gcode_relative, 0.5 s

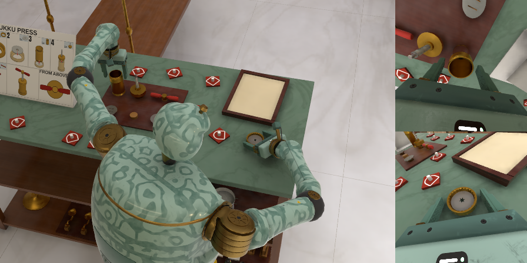R 617 75 17, 19 88 -44, 98 -21 0, 86. L 456 685 104, 1 1 -100, -57 82 0, 74. Base. Camera -494 -708 1507, 49 48 -73, 68 -74 -3

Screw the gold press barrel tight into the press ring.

T1 G91 G1 X0.2 Y0.3 Z-0.4 A-0.2 B-0.4 C0.1 S63.4
T2 G91 G1 X0.1 Y-0.8 Z-0.8 A0.0 B0.0 C0.0 S55.0
